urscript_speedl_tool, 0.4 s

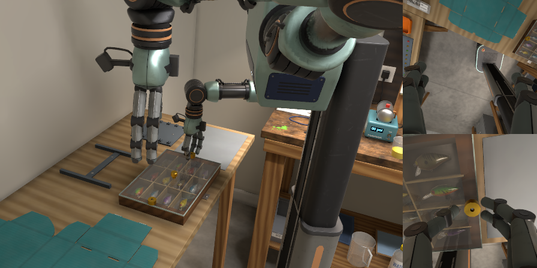R 12 707 1204, 0 100 0, 44 0 90, 33, tips 0 -25 145, 12 25 147, -12 24 146. L -64 303 578, 0 100 0, 3 0 100, 126, tips 0 75 145, 12 -74 147, -12 -74 147. Base. Camera 763, 3 46 89, 100 -7 0

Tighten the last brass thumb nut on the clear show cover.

speedl(in_tool([-0.005, 0.004, 0.000, -0.01, 0.01, -2.10]), a=5) # right
rq_move(188) # right
set_thumb([0.000, 0.000, 0.000]) # right
set_index([0.000, 0.000, 0.000]) # right
set_middle([0.000, 0.000, 0.000]) # right
speedl(in_tool([0.000, 0.000, 0.000, 0.00, 0.00, 0.00]), a=5) # left
rq_move(0) # left
set_thumb([0.000, 0.000, 0.000]) # left
set_index([0.000, 0.000, 0.000]) # left
set_middle([0.000, 0.000, 0.000]) # left
set_base([0.000, 0.000, 0.000])
